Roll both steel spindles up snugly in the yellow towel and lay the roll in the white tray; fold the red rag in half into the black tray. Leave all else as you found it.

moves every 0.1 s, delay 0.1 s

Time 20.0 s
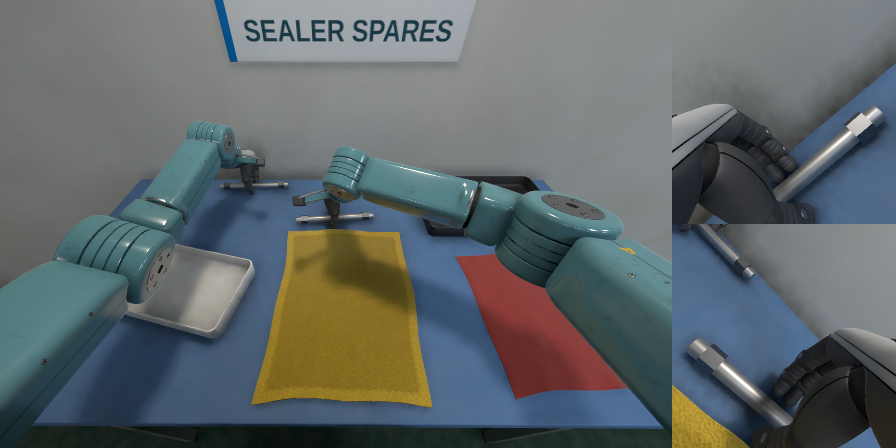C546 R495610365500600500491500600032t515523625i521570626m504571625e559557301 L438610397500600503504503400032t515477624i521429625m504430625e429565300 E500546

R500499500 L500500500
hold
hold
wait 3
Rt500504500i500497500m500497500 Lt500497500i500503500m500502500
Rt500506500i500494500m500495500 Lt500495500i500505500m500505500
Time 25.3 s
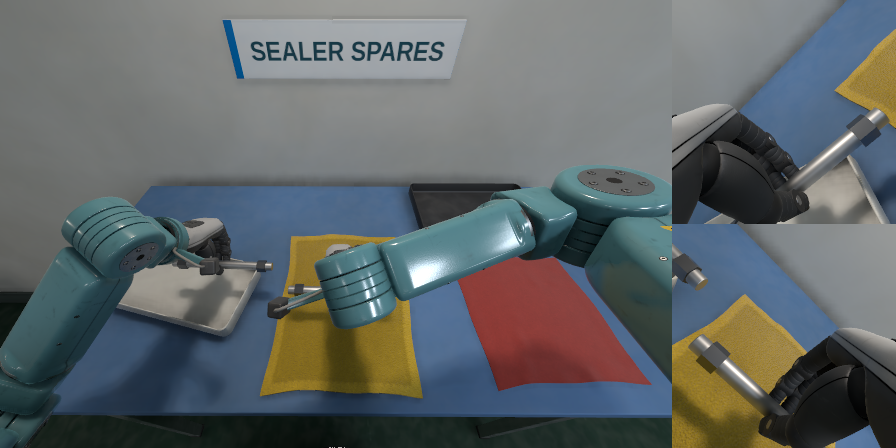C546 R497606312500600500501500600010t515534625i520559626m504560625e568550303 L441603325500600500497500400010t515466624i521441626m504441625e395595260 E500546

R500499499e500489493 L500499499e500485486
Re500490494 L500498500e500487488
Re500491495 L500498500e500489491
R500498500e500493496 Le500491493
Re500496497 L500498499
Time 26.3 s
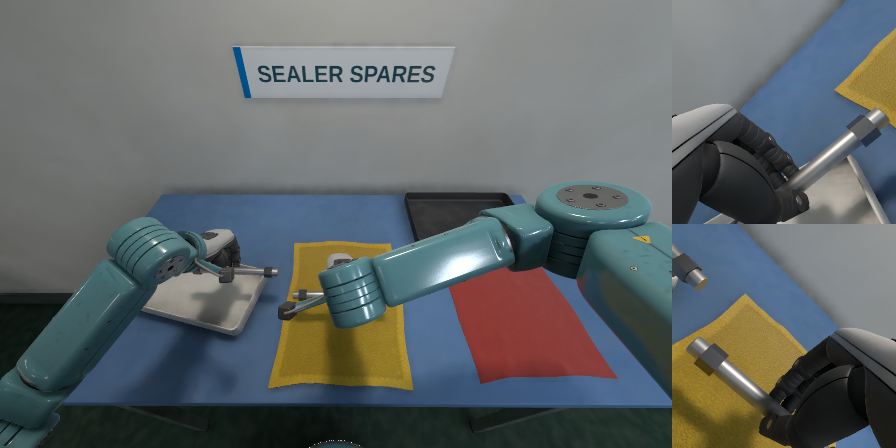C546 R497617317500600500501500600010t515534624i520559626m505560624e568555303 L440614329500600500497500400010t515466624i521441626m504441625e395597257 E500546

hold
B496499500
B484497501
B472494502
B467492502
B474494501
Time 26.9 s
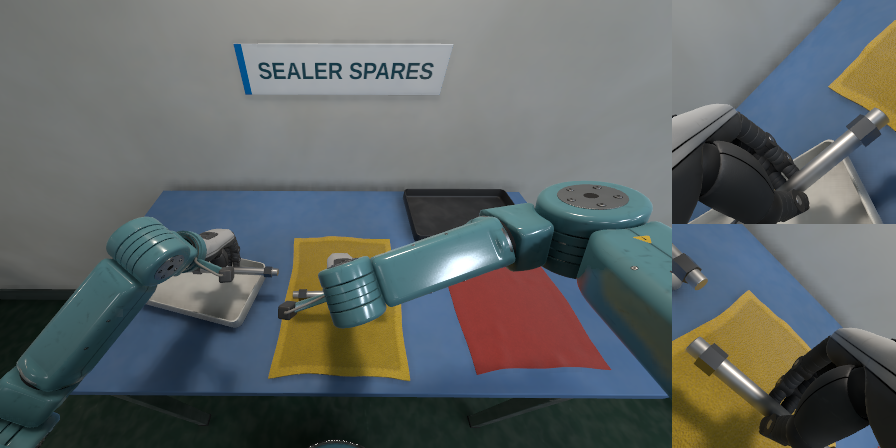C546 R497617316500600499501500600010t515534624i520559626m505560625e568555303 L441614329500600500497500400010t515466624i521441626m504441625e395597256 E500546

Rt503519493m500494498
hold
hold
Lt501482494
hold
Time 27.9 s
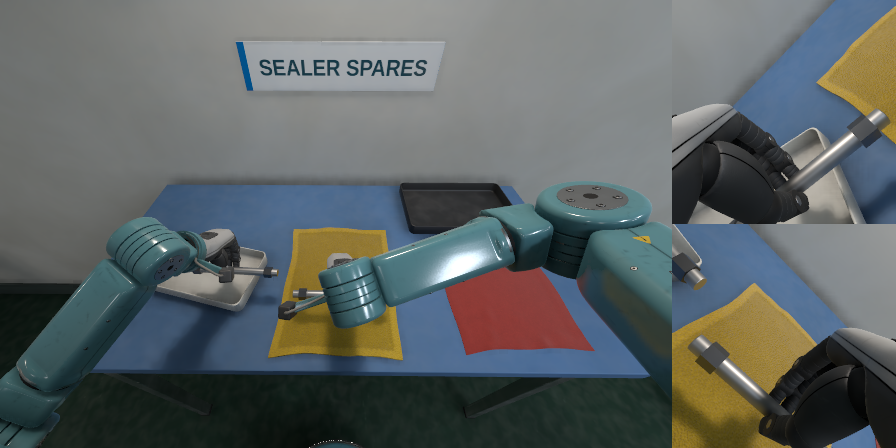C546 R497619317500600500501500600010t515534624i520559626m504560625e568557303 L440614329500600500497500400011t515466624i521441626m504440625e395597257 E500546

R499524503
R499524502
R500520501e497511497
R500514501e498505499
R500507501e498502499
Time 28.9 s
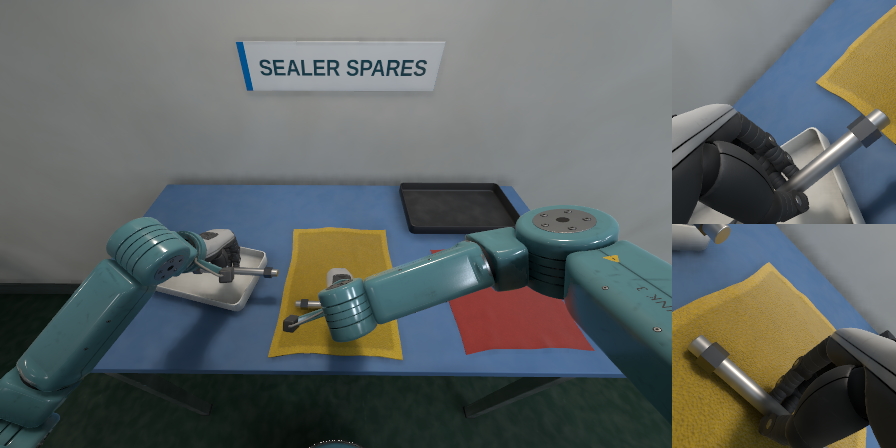C546 R497632318500600500502500600010t515534624i520559626m504560625e566563301 L440614329500600500497500400011t515466624i521441626m504440625e395597257 E500546

R500500499t501517494i500489496m500496498
Rt501507497i500497498m500501499
Rt500496499i501505499m500506500
Rt500492500i500508500m500507501
Rt499491501i500508500m500507501
Ri500505501m500503501
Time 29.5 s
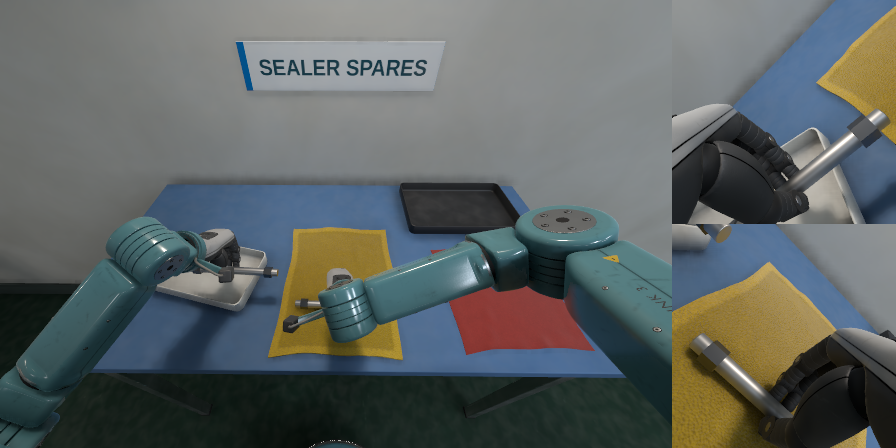C546 R497632318500600500502500600018t515531624i521564625m504565625e566563301 L440614329500600500497500400011t515466624i521441626m504440625e395597257 E500546

Rt500498500i500501500m500501500
hold
hold
hold
hold
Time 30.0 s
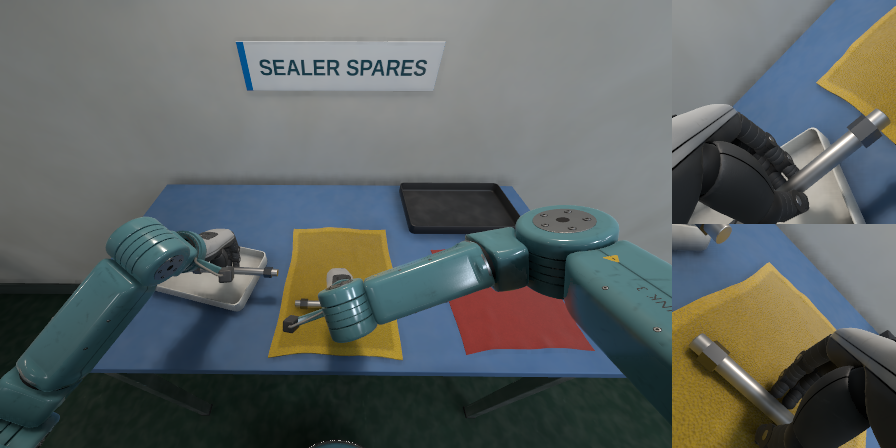C546 R497632318500600500502500600027t515526624i521568625m504568625e566563301 L440614329500600500497500400011t515466624i521441626m504440625e395597257 E500546

hold
R501496500
R501490500
R505483500 L501499500
R512479499 L504499500
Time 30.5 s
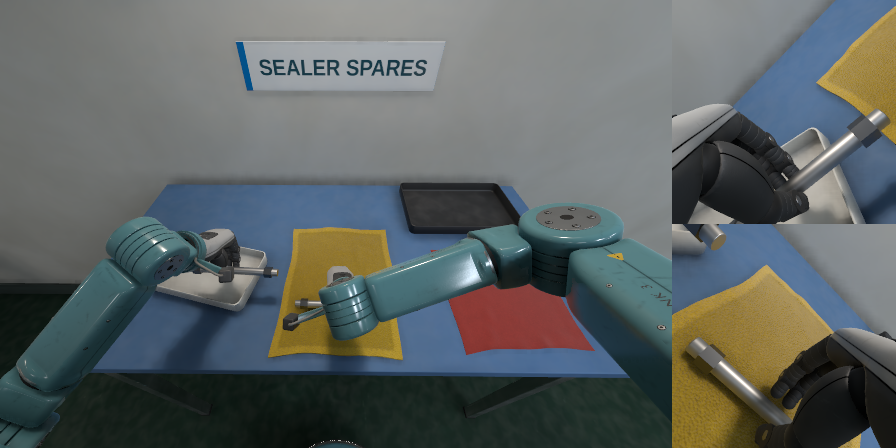C546 R497629318500600500502500600027t515526624i521568625m504568625e567562301 L440614329500600500497500400011t515466624i521441626m504440625e395597257 E500546

R525482499e526484499 L513500499
R539489498e539485494 L526502499
R549494497500499500500e549487487 L539504499500499500500
R553496497e553488481 L547505499
R554497497500499500500e553487476 L550505499
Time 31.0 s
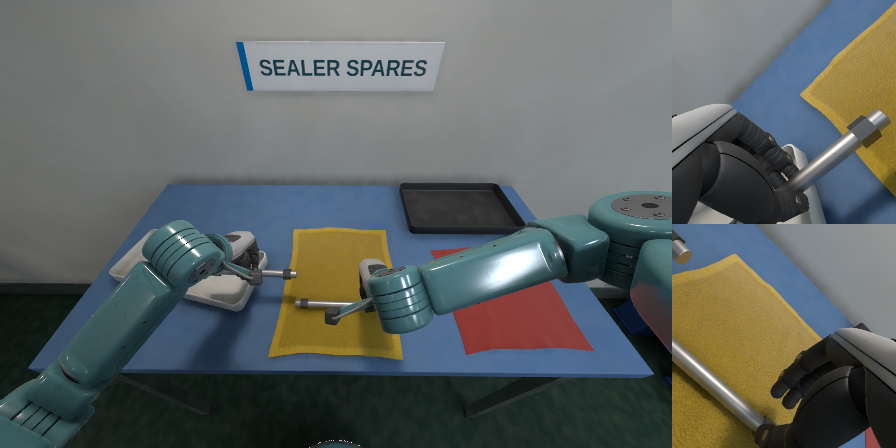C546 R518622317500600500501500600027t515526624i521568625m504568625e588554297 L456616329499600500498500400011t515466624i521442626m504440625e406601262 E500546

R553497497500499500500e552487471 L550505498
R552497497500499500500e549487466 L551505498500499500500
R550497497 L551505498
R540498497500499500500 L551505498
R526498498 L550505499500500499500
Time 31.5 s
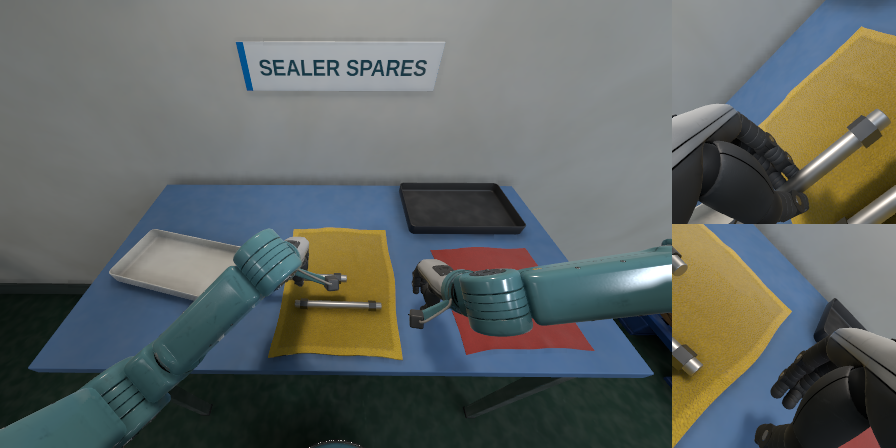C546 R542621315500600500499500600027t515526624i521568625m504568625e610549283 L480619328499600500499500400011t515466624i521442626m504440625e423604268 E500546

R513499499 L543509499500499499500
R505500500 L532514499
L519518499
L508521499
L502519500
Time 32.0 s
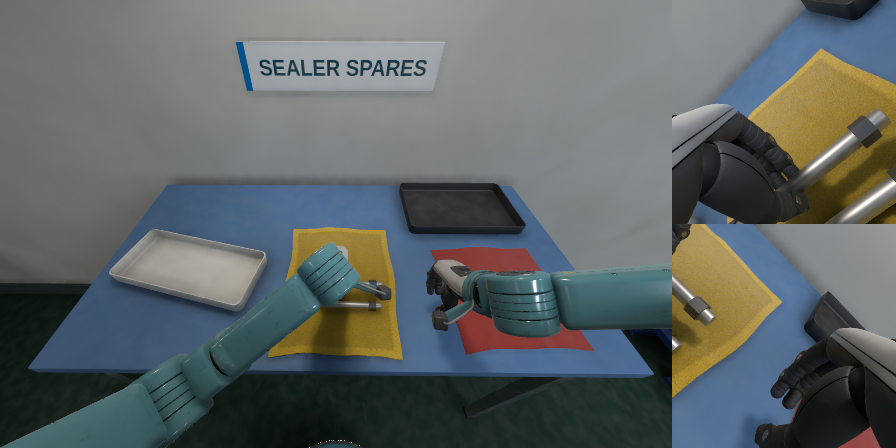C546 R547620315500600500499500600027t515526624i521568625m504568625e616548275 L497626328500600500500500400011t515466624i521442626m504440625e438605269 E500546

L500513500
L499506500
hold
hold
L500499500t502481493i499513495m501507497
hold
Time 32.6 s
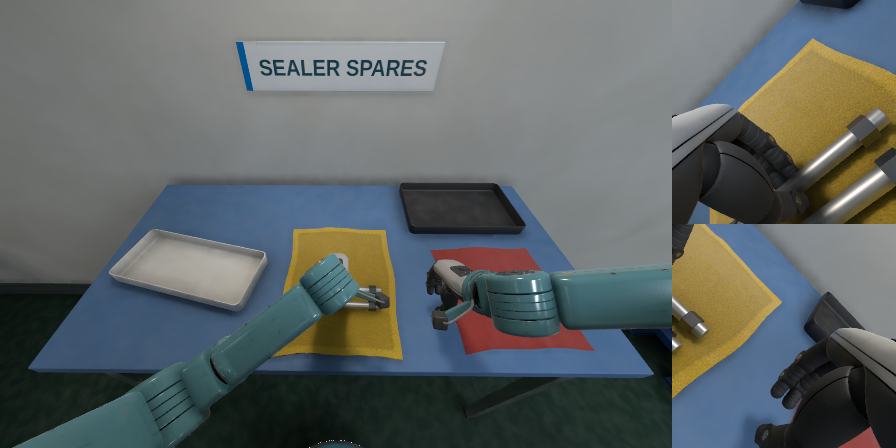C546 R547620315500600500499500600027t515526624i521568625m504568625e616548276 L497632328500600500500500400010t515466624i521442626m504440625e437606267 E500546

Rt500497500i500503500m500503500 L500500500
Rt500491500i500509500m500509500 Lt501487496i500508497m500503498
Rt500487500i500513500m500513500 Lt501499499i501498499m500497500
Lt500507500i501492500m499492500
Lt500508500i500491500m500492500
Lt500509500i500492500
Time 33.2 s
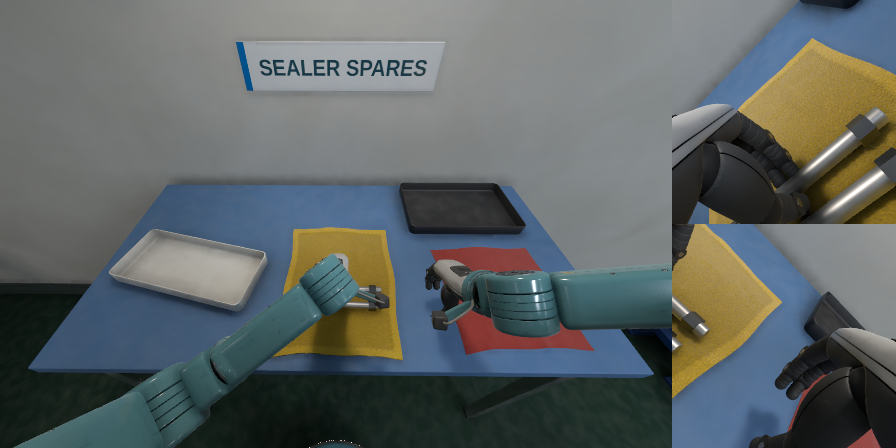C546 R547620315500600500499500600052t515513624i521581625m504581625e616548276 L497632328500600500500500400022t515471624i521435625m504434625e437606267 E500546

Lt500504500i500497500m500498500
hold
hold
hold
hold
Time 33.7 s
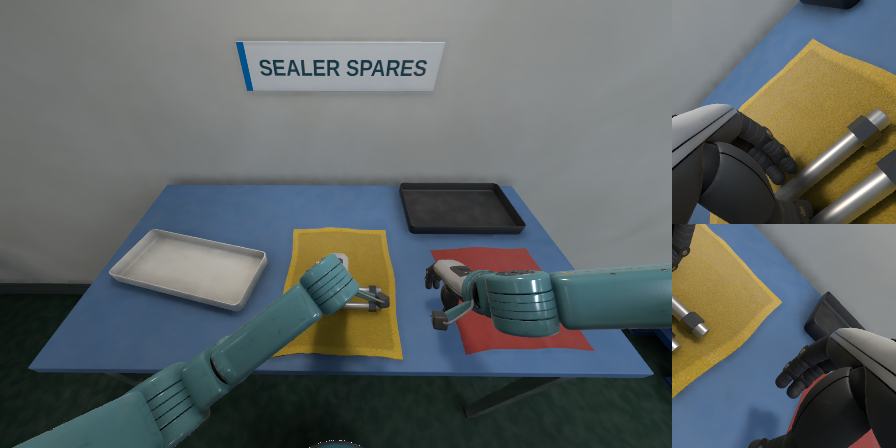C546 R547620315500600500499500600053t515513624i521581625m504581625e616548276 L497632328500600500500500400028t515474624i521432625m504432625e437606267 E500546

hold
L500499500
L500493500
R499500500 L499486499e499497506
R492501496 L494482494e494497505
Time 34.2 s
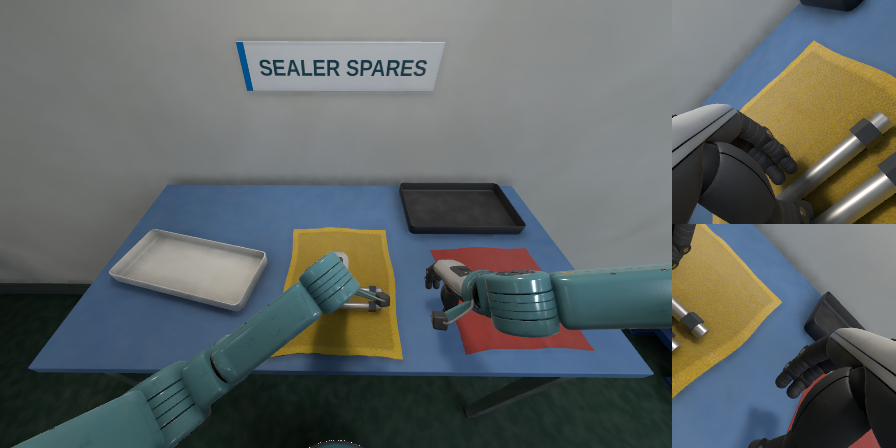C546 R547620315500600500499500600053t515513624i521581625m504581625e616548276 L497630328500600500500500400028t515475624i521432625m504432625e438606267 E500546

R484503491 L486482489500501500500e488500500
R473505486 L477489482500502500500t500499500
R466506482e471514527 L469496476500503500500
R463506481e465515529 L466500473500503500500
R464506481 L465501472500503500500
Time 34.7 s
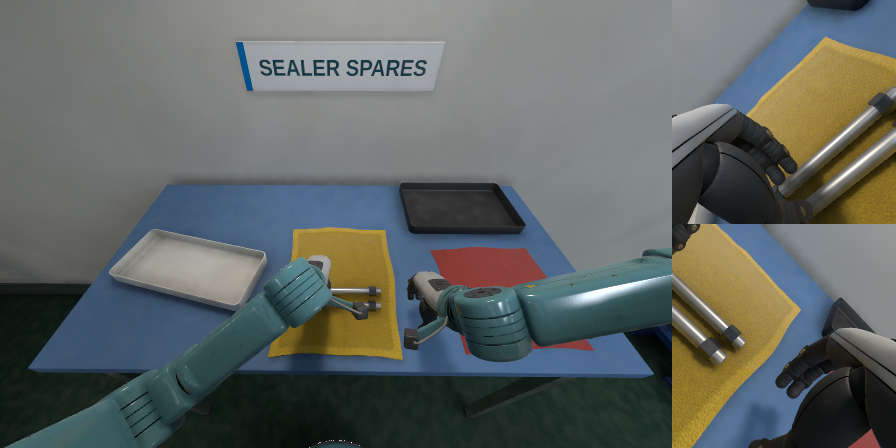C546 R533623308500600500499500600053t515513624i521581625m504581625e604554287 L485624317500600501496501400027t515474624i521432625m504432625e425608262 E500546

R473505485499499500500 L465502472500503500500
R483503491 L468502474500503501500
R492501496500500500500 L475501479499502501500
L482501486499501500500
L491501493
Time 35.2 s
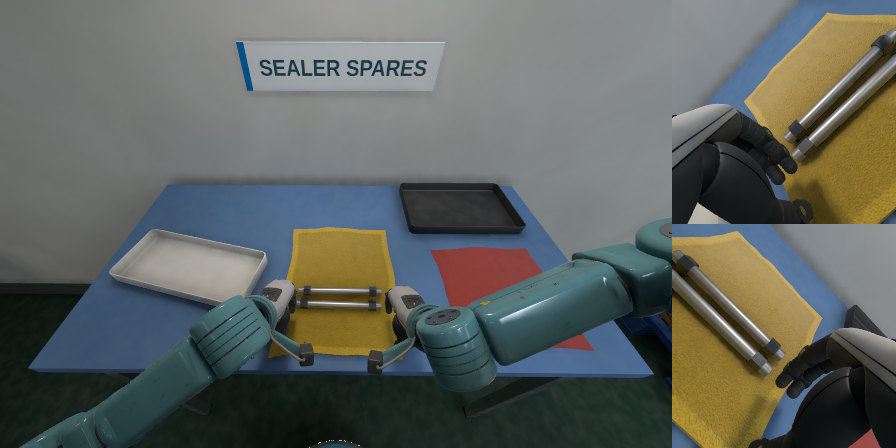C546 R525624303500600500498500600053t515513624i521581625m504581625e595558292 L470624306500600501492501400027t515474624i521432625m504432625e408607250 E500546

hold
hold
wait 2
R499504498 L500501499t500504500i500497500m500497500
R499508496 L499503498t500509500i500492500m500492500
R498514495 L499505497500501501500t500513500i500487500m500487500
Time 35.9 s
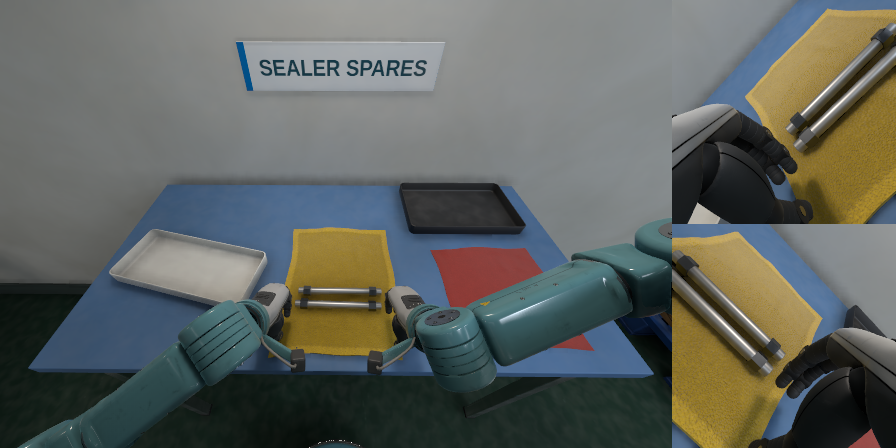C546 R525625303500600500498500600053t515513624i521581625m504581625e595559292 L469625305500600500492500400028t515474624i521431625m504431625e408607250 E500546

R498517496 L499507496i500490500m500490500
R499515498e495507500 L499511496
R500510499 L499514497
L500513499
L500510500
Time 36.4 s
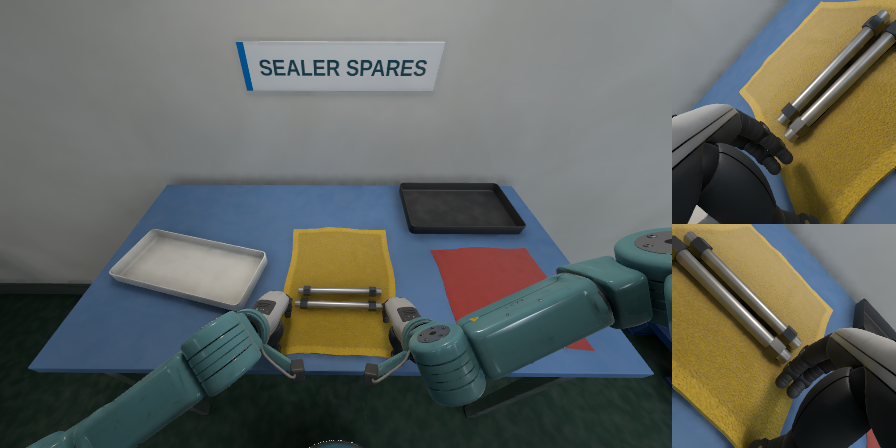C546 R524632301500600500498500600053t515513624i521581625m504581625e593563292 L468629303499600500491500400053t515487624i521419625m504419625e406607246 E500546

L500506500
L500502500
hold
hold
R500501500 L500501500
R500502500 L500502500
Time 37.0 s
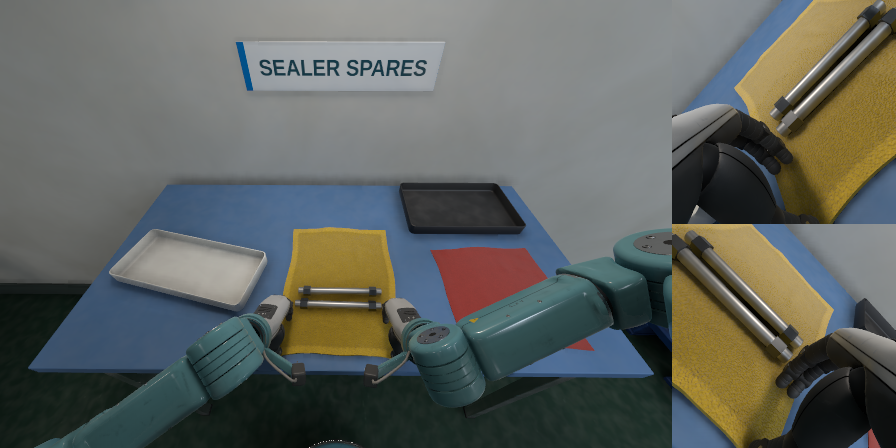C546 R524632301500600500498500600054t515513624i521581625m504581625e593563292 L468632303500600500491500400054t515487624i521419625m504419625e405607245 E500546

R500502500m499500500 L500503500
R500502500 L500503500
hold
R500503500
L500503500
Rm500501500 Lt501501500
Li500499500
hold
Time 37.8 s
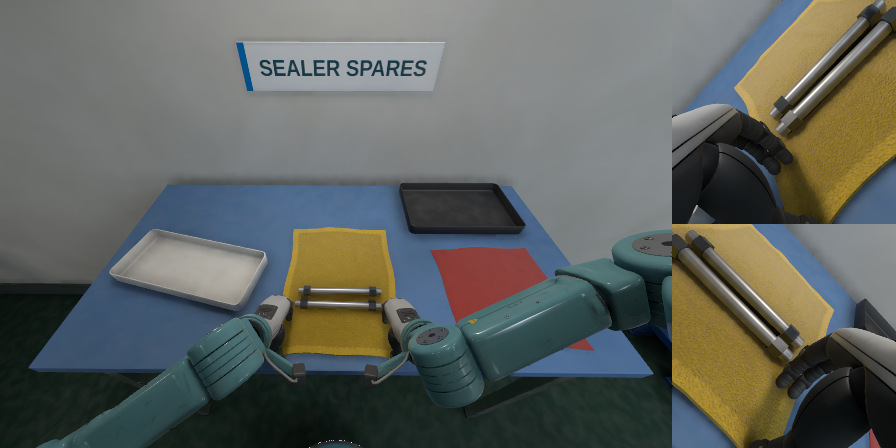C546 R524633302500600500498500600053t515512624i521581625m504581625e593563292 L468633303500600501491501400054t515488624i521419625m504419625e405607245 E500546

Rt501500501 Lm500499500
Rt501503500i500497500m501498500 Lt500497500i500502500m500502500
Rt501505500i500495500m500496500 Lt500495500i500505500m500504500
hold
Rt500505500i500495500m500496500 Lt500495500i500505500m500505500
R500503499t500505500i500495500m500495500 Lt500495500i500505500
Li500505500m500505500
Rt500505500i500495500 Li500505500m500505500
Ri500495500m500495500 Lt501495500i500505500
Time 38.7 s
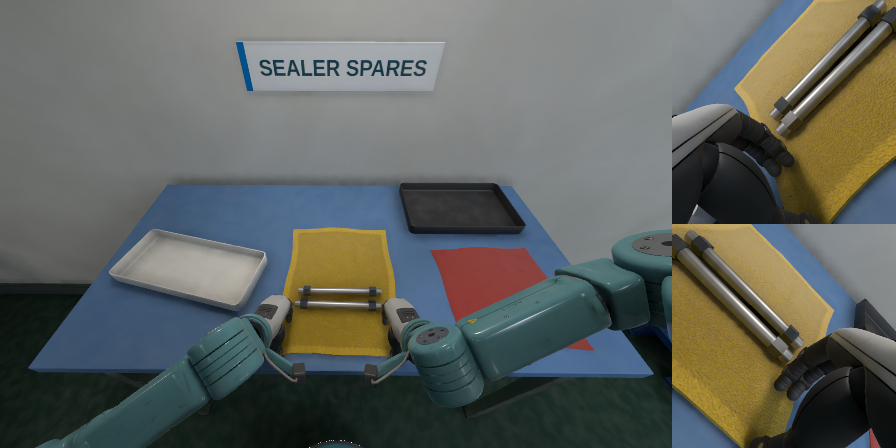C546 R524632302500600501498499600047t515515625i521576625m504579625e593563292 L469632304500600501491501400048t515485624i521424626m504422625e405607245 E500546

Rt500505500i500495500 Li500506500m500505500
Rt500505500i500494500m501500500 Lt500495500i500506500m500505500
Rt500505500i500494500 Lt500495500i500507500m500505500
Rt500506500i500493500 Lt500495500i500508500m500506500
Ri500497499 L500503498t500494500i500508499
Rt500506499 Li500503499m500506500
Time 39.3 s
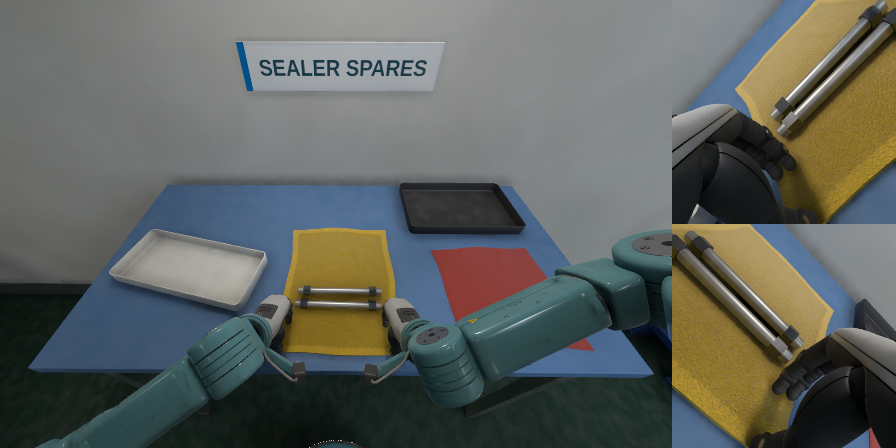C546 R524632302500600501498499600042t515518625i521573626m504578625e593563292 L469632304500600501491501400040t515482625i521428627m504427626e405607245 E500546

R501503499499500499500t500507499 Lt500494500m500506500
Rt501508499i500492499m500498500 Lt500494499m500506499
Rt502520496i500486497m500493499 Lt500493499m500507499
Rt503529491i499479494m500489498 Lm500502499
R500503499t503529489i499480493m500487497 Lt500495500
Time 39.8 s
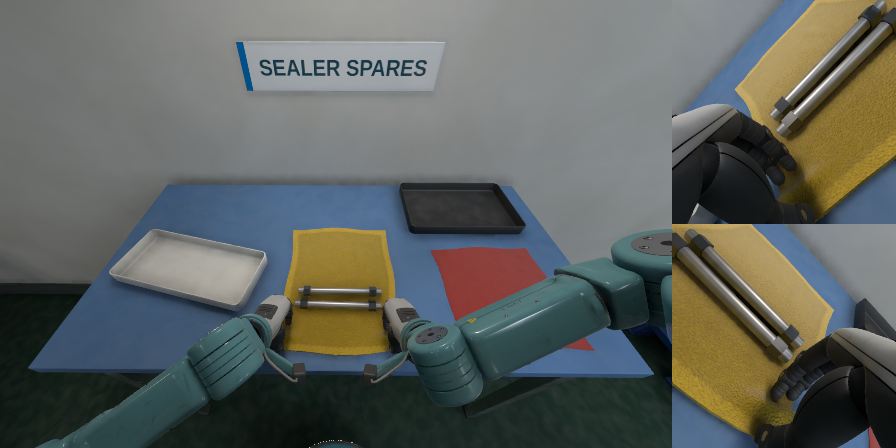C546 R524633302500600500498500600016t516537621i521559623m504575625e593563292 L469632303500600501491501400030t515476624i521428626m504433626e405607245 E500546

Rt502519492i499486495m500488497
Rt502516493i500486495m500491498 Lt501495500
R500502499t502517493 Lt501494500
R500503499t502518492i500484494m500496500
Rt501519492i499483494m500496500 Lt500493499
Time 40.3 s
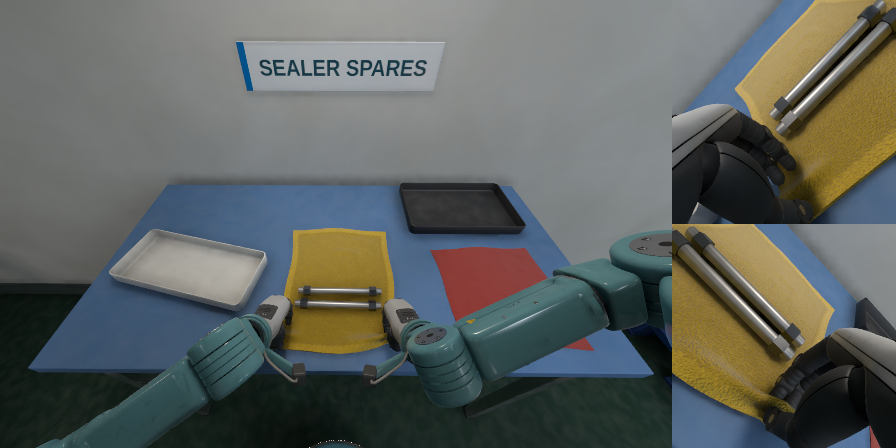C546 R524633302501600500498500600004t517541621i522558623m504563622e593564292 L469632303500600501491501400029t515474625i521428626m504432625e405607245 E500546

Rt501519491i498482494m500496500 Lt501487496i499509498m500504499
Rt501520491i498481494m500496500 L499502500t503475491i499518495m501509497
Rt502522490i498480492m500496499 Lt504469487i499523493m501512496
Ri498480492m500496499 L500502499t503478490
Rt502522490m500496499 Lm500507498
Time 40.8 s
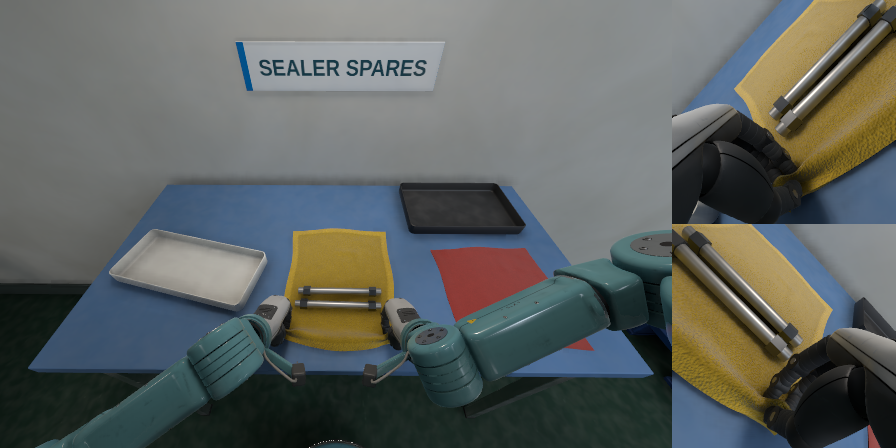C546 R524633302500600501499499600000t516543621i526555624m504559622e593564292 L468633303499600500491500400002t516456620i521438623m505439623e405607245 E500546

Rt502522490 Lt502483492i500515495
Ri499479491m500496499 Lt502483492m500507498
R504504500t506522490 Lt502482491i499517494
R504503501i500478491m501495499 L500500500t502481491m500508497
R504501501t506523489i500478490 L500497500
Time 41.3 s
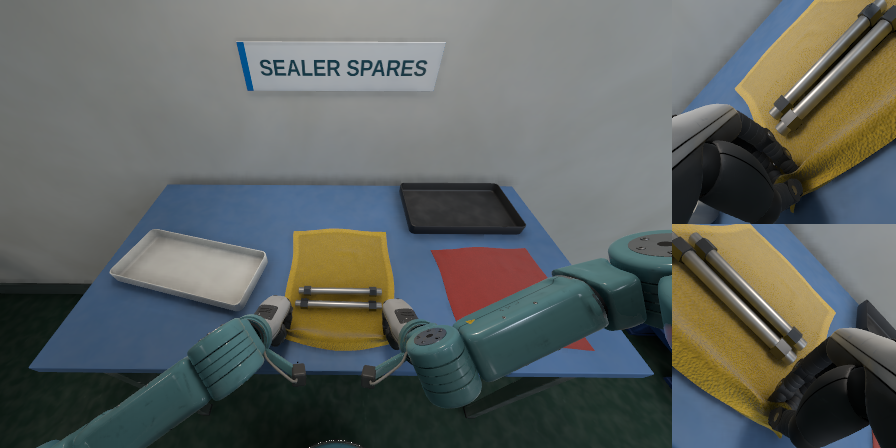C546 R523633302500600500498500600000t513543621i520556625m504558623e593564292 L469633303500600501491501400001t517455620i521438624m504440624e405607245 E500546

R503497502t506524489i499478490 L500493501i499518494
R501492503t505525488i497478490m500494498 L500490503t502480490m501508497
R501490504 L500489503
R500491503i496477489m500493497 L500491502i499519493
R500494502t505526487i497477489 L501494501t502479490m500508497
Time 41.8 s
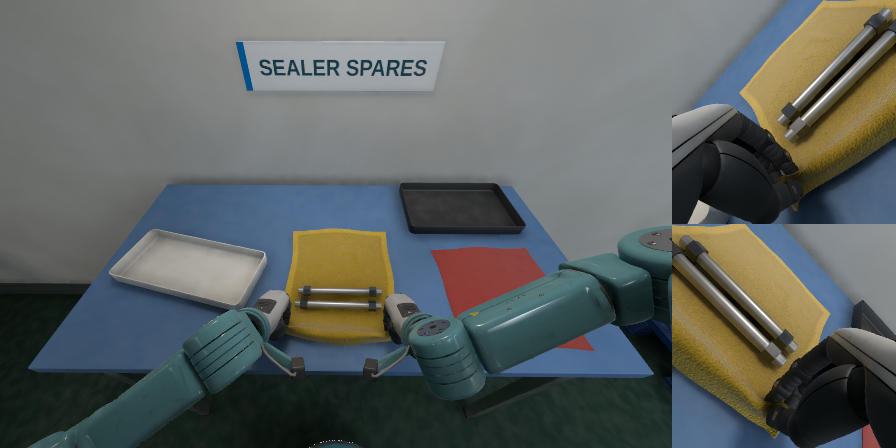C546 R524630303500600500498500600000t514543622i522555626m504558624e594562292 L468629304500600500491500400001t517456621i521439625m505441624e406607247 E500546

hold
Lt502478489
Li500520492m501509496
hold
Lt502477489
Ri497476489 Lt502477489m500509496
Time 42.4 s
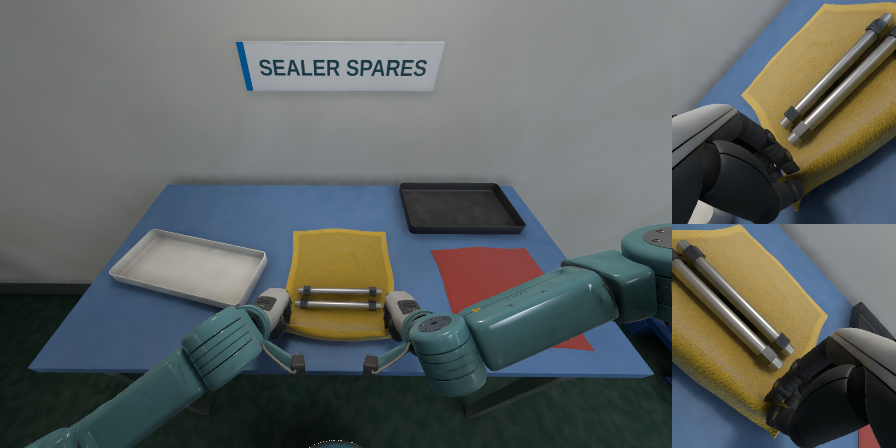C546 R524628303501600500498500600000t514543622i522555626m504558624e594561292 L469628304500600500491500400000t517456621i522439625m505442624e407607248 E500546

hold
R500498501m500493497 L500498502t501477488
R500495503 L500496504m500509496
R500491507 L500493508
R500489511t506527487 L500490512
R501488514m501493497e503487502 L500489515
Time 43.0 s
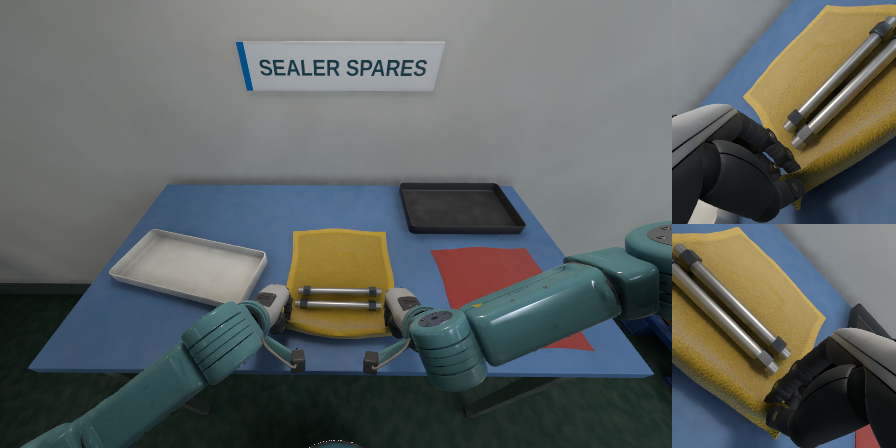C546 R524626305501600500498500600000t513542622i522554626m504557624e595559292 L469625307500600500491500400000t518455622i523439625m504443624e408607251 E500546

R501489516e503486502 L501490516
R501492517i497476488e502489501 L501492517
R500494517t505527486e502492501 L501495518
R500496518e502494501 L500498518
R501498519e501495501 L500499519
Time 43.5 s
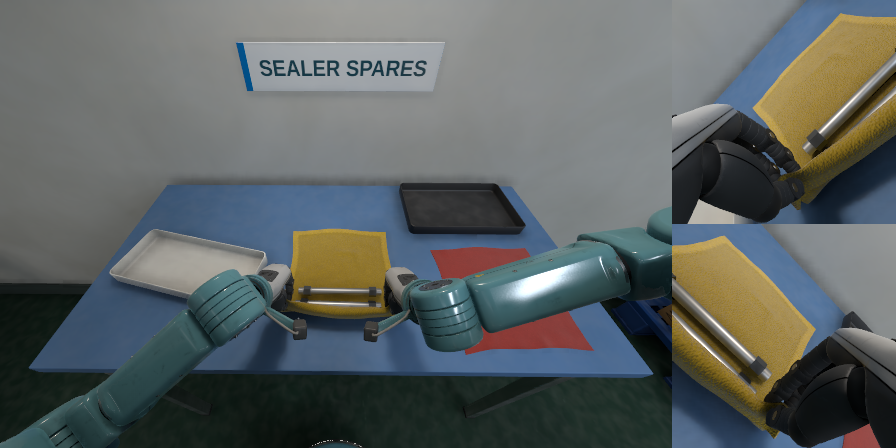C546 R524622313501600500498500600000t514543623i522554626m504557624e595554293 L469622315499600500491500400000t518455622i523439625m504443624e410606257 E500546

R501501519e501495501 L501502519
R501503519 L501504518
R501506517 L500506517
R500507517 L500506516
R500506514 L501505513
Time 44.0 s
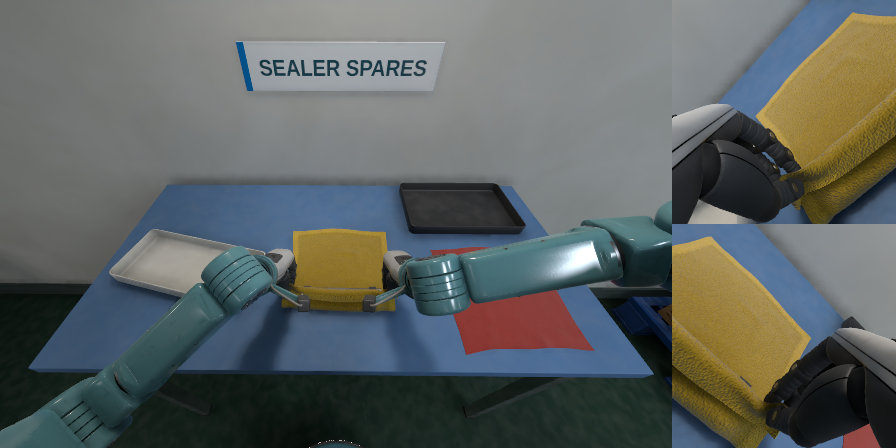C546 R525622323501600500498500600000t514543623i522554626m504557624e595552293 L469623324499600500491500400000t518455622i523439625m504443624e412604262 E500546

R500504510 L500503508
L500501504
R500500502
hold
hold
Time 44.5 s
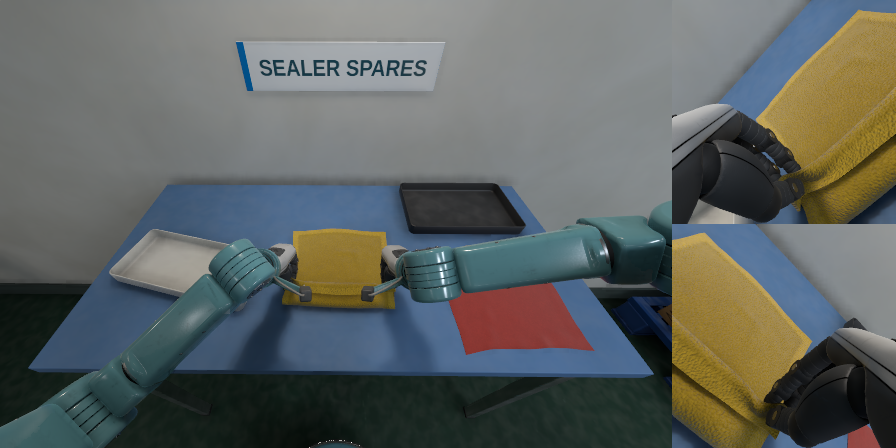C546 R525624327501600500498500600000t514543623i522554626m504557624e595553294 L469624328500600500491500400000t518455622i523439625m504444624e413604263 E500546

hold
hold
hold
hold
Rt504518492i498484493m500497498 Lt500486493i497514494m501503498
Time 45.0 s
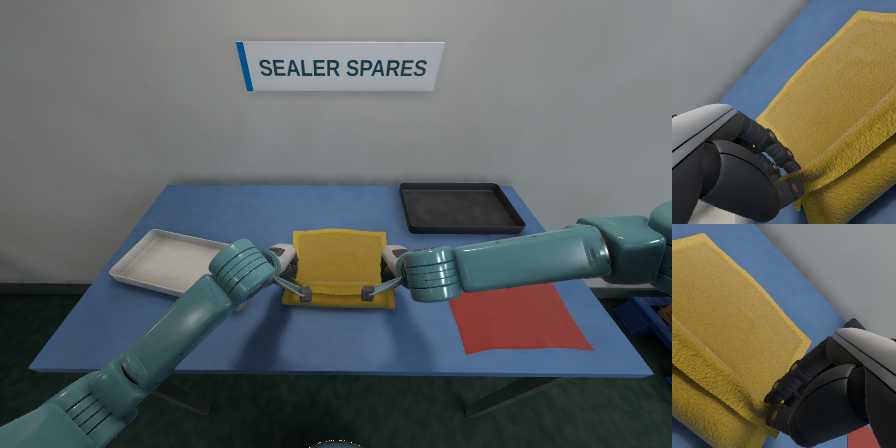C546 R525624327501600500498500600000t514543623i522554626m504557624e595553294 L469624328500600500491500400000t518455622i523439625m504444624e413604263 E500546

Rt502496499i499504499m500508500 Lt498507500i498500498m500492500
Rt501479501i499517499m500515501 Lt497523502i498489500m500485501
Rt501476502i499518500m500516501 Lt498526503i499487501m500483502
Rt501478502i499518499 Lt499522502i500488501m500488501
Rt500491501i499508500 Lt500509501i500495500m500495500
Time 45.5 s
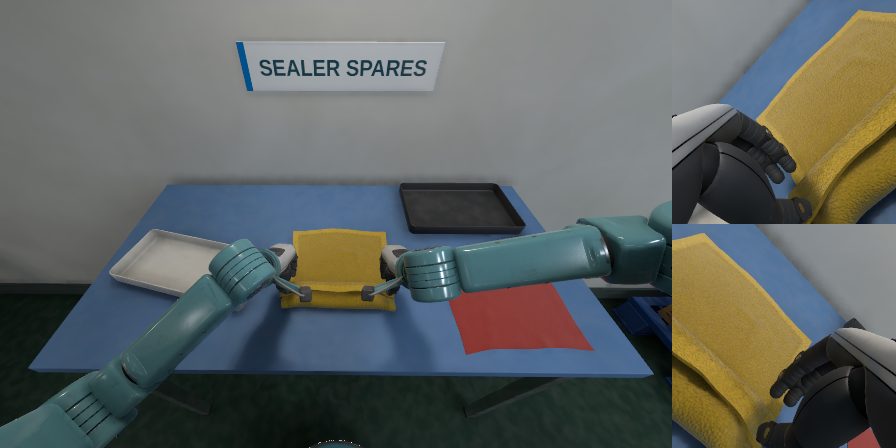C546 R525624327501600500498500600032t515524624i522570626m504572625e595553294 L469624328500600500491500400034t515476624i521428625m504428625e413604263 E500546

Rt500498500i500502500m500501500 Lt500502500i500499500
Ri500499500
hold
hold
hold
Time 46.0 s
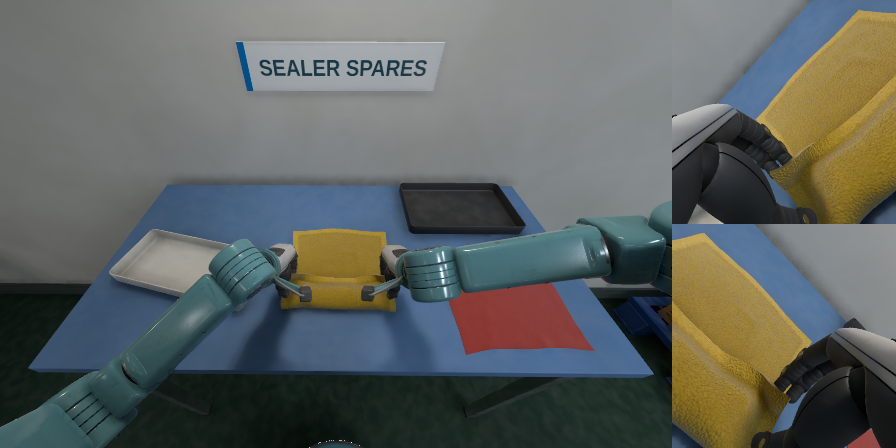C546 R525624327501600500498500600040t515519624i521574625m504575625e595553294 L469624328500600500491500400041t515481624i521425625m504425625e413604263 E500546

hold
hold
L500499500
R500495501 L500495501
R500490503 L500490503
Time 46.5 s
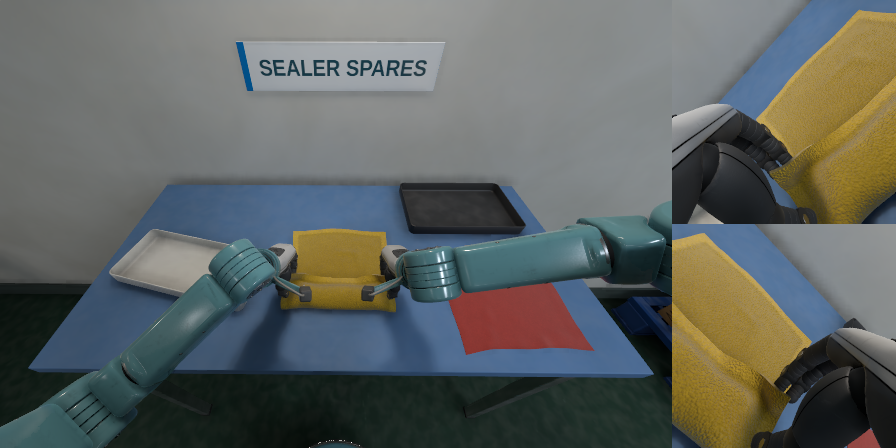C546 R525624327501600500498500600040t515519624i521574625m504575625e595553294 L469624328499600500491500400041t515481624i521425625m504425625e413604263 E500546

R498487502503499501500 L502487502503501499500
R496487498506498501500 L504487498506502499500
R494492491511497501500 L507492491510503498500
R491498485515496501500e496508501 L509498486514505498500
R489503481517495501500e493515501 L511502482517506497500
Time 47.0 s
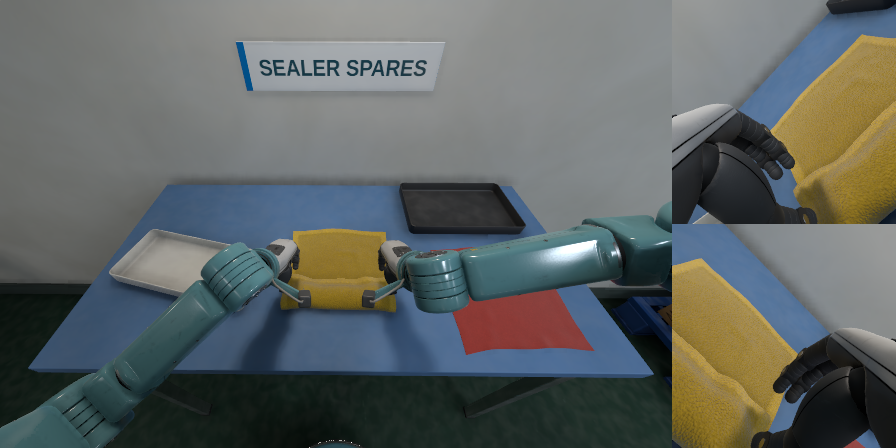C546 R522619325499599515494485599040t515519624i521574625m504575625e595553293 L472619326502599514487514402041t515481624i521425625m504425625e411605260 E500546

R487503481517494502500e492520500 L512503481518506497500
R488504481517494502500e491523499 L512504481517505497500
R489504482517495502500e489522499 L511504482516505497500
R491503486514496502500 L508503485513504497500
R493501490509497501500 L506502489509503498500
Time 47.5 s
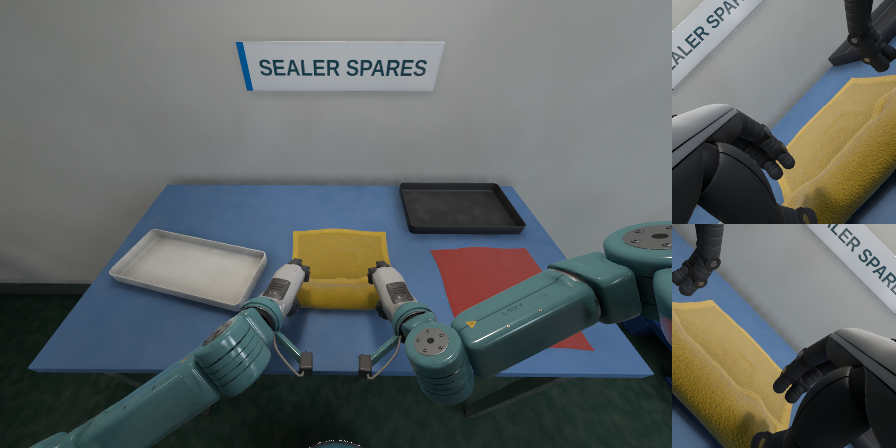C546 R516620317493590543486457589040t515519624i521574625m504575625e590564293 L478620318510590542479543412041t515481624i521425625m504425625e405607244 E500546

R497501495505498500500 L504501495505502499500
hold
hold
hold
Lt503498501i500497500
Lt525487499i501484500m500490502
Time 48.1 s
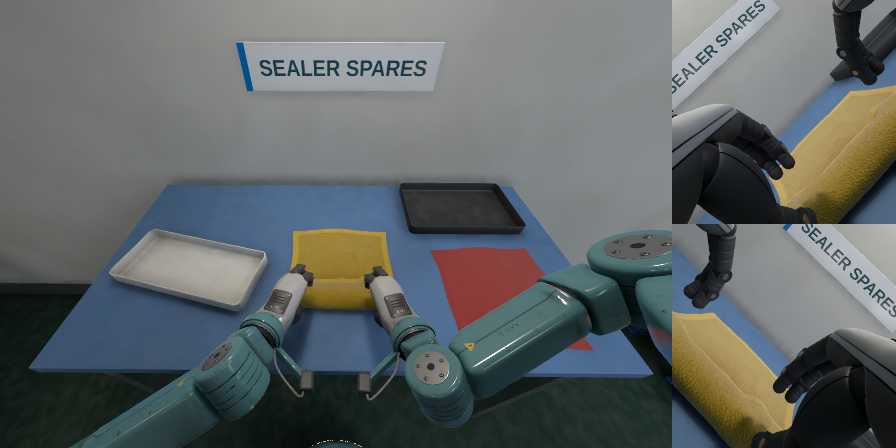C546 R515620316492588546485453587040t515519624i521574625m504575625e589566293 L479620317512588546478547415041t515481624i521425625m504425625e404607242 E500546

Lt547466488i503455490m500468503
Lt549446471i505446481m500444493
Lt525436457i504455477m501437478
Lt495444459m501455476
Lt485466474i501490492
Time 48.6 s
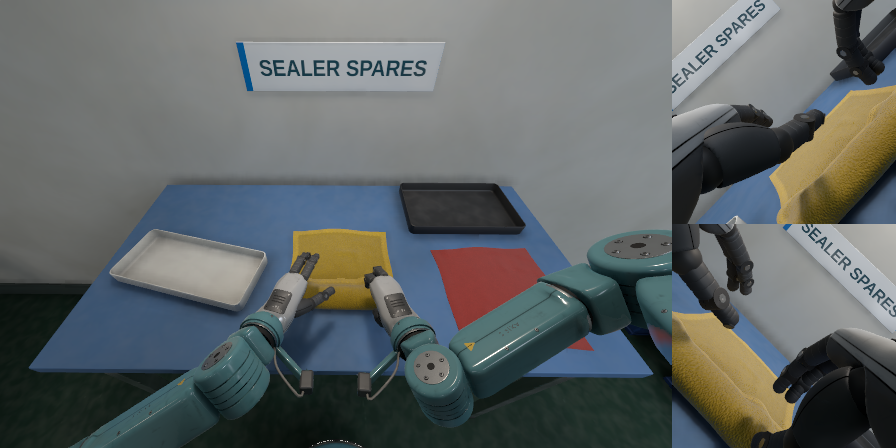C546 R515620316492588546485453587040t515519624i521574625m504575625e589566293 L479620317512588546478547414042t572420592i526366606m504361615e404607242 E500546

Lt488486490i501493492m500492492
Lt494495497m500497496
Rt503502500i500503500 Lt497498499
Rt526515499i501516500m500510502 Lt498499500
Rt548535487i503546491m500534503 Li500499500
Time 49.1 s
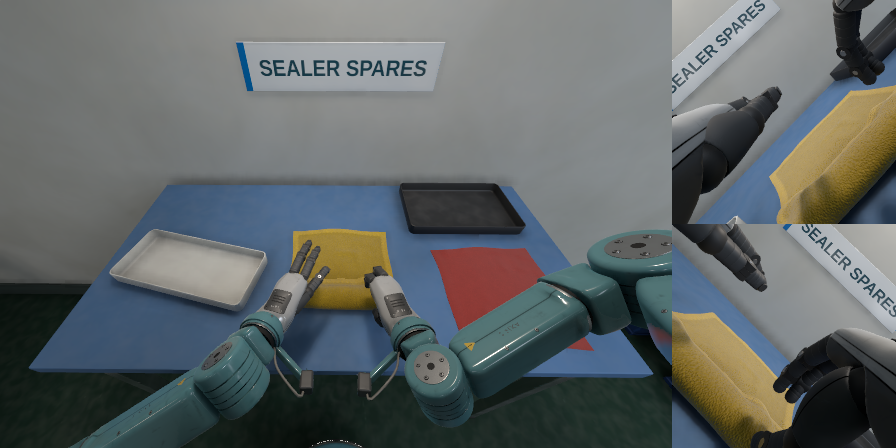C546 R515620316492588546485453587040t517520624i521576625m504575625e589566293 L479620317512588546478547414029t556396574i527357597m505347602e404607242 E500546

Rt549555470i504554481m500555493 Li500500501
Rt524564457i504545477m500560480 Li500500501
Rt493555460i503526481m500539481
Rt484533475i502513489m500518488
Rt489513491i501507493m500510490
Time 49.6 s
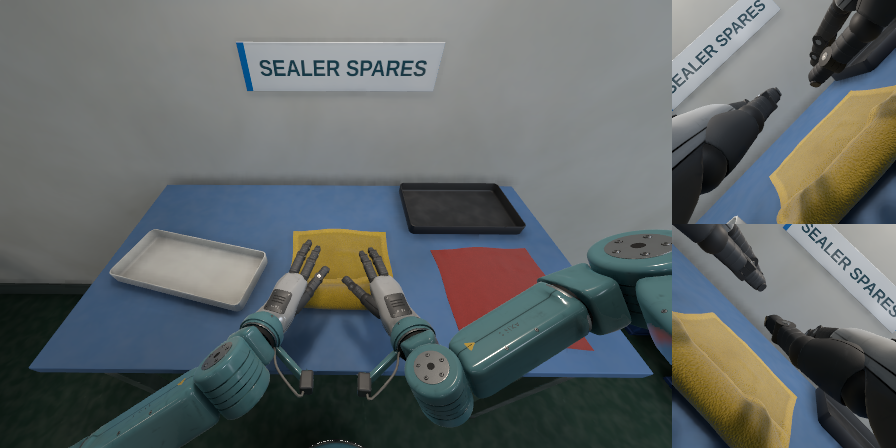C546 R515620316492588546485453587031t565596580i526639602m504645611e589566293 L479620317512588546478547414030t556396574i527357597m505347602e404607242 E500546

Rt495504497m500508492
R500503498t497501500 L500503498
R500509495t498501500 L499509494e496500495
R499518489 L499519488e495500488
R499529483e499530485 L499528482e495500480
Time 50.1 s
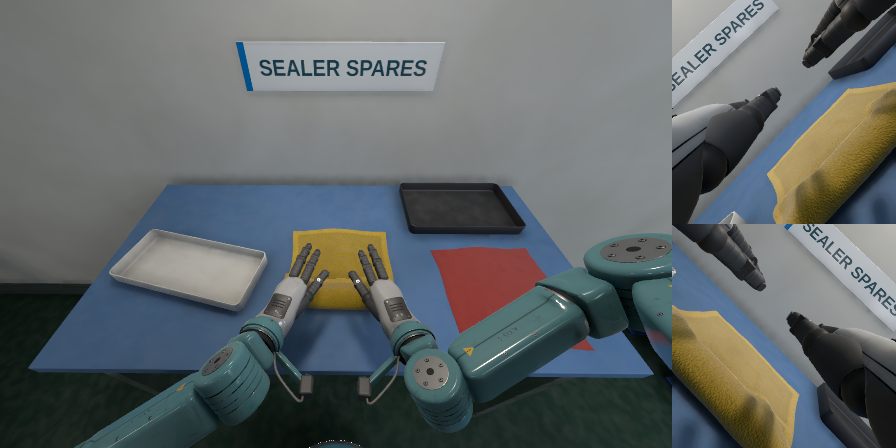C546 R515624313492588546484453587030t556604574i527644597m504654602e588569292 L479624314512588545478547414029t556396574i527357597m505347602e403607239 E500546

R499535480e503539475 L500534479
R500537480t501500500e502537475 L500536478
R500533484e500529478 L500534482
R499528490e500521482 L499529490
R500521496 L500521495
